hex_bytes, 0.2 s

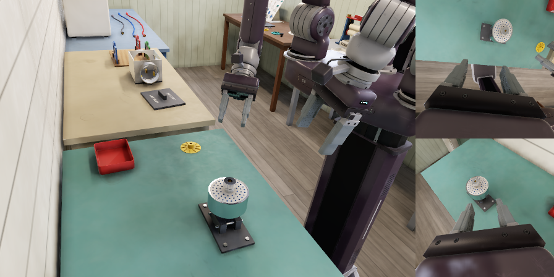R 88 385 729, -20 66 -72, -97 -4 24, 50. L 228 298 520, -25 97 9, -31 -16 94, 73. Base. Camera 620, 3 52 85, 100 -6 0

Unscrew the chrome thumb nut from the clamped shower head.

7A07909917AF8D88B282C8D28AD97A8147309B146D800800800
